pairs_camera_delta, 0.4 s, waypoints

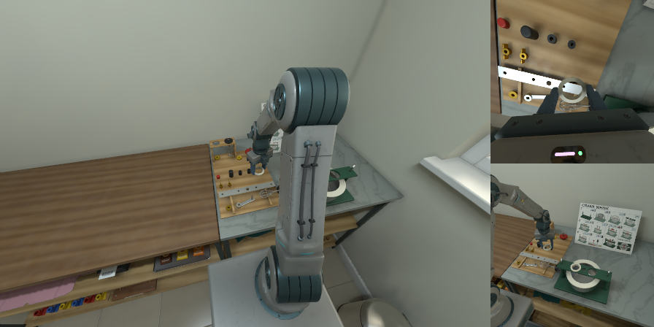R 64 28 781, 0 69 72, 83 -40 39, 54. Base. Head -14 46. Camera 696, 0 -70 -72

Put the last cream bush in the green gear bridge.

position x=+154 y=-25 z=-53 rotation rx=-0.1 ry=+0.7 rz=+0.0 grip=-8 | base forward=+0 left=+0 turn_left=+0.0
